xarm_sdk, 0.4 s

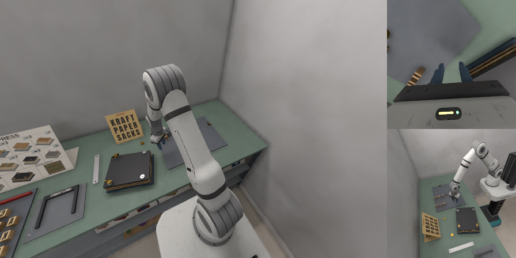R 556 87 963, -3 -1 -100, -71 70 1, 36. Base. Camera -3 116 1644, 64 -29 -71, -42 -91 0
arm.set_servo_cartesian([555.8, 87.2, 963.1, 179.5, -1.6, -134.5])
arm.set_gripper_position(279)
base.move(0.0, 0.0, 0.0)

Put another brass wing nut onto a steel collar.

arm.set_servo_cartesian([590.5, -10.1, 947.5, 180.0, -1.8, -125.8])
base.move(-0.2, 0.0, 0.0)
